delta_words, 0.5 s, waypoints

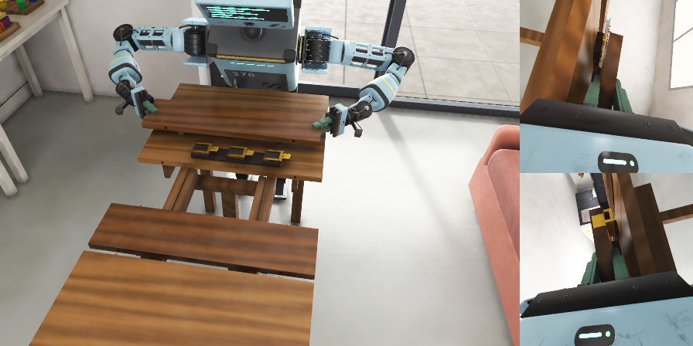R -394 902 1287, 66 1 -75, 0 100 1, 22. L 198 904 1196, -85 0 -52, 0 -100 -1, 22. Base. Camera 1691, 0 68 73, 100 0 0

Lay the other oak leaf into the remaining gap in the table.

R left 4 up 44 near 57 tipaway 0 close 22 L left 4 up 46 near 57 tipaway 0 close 22 B500500500
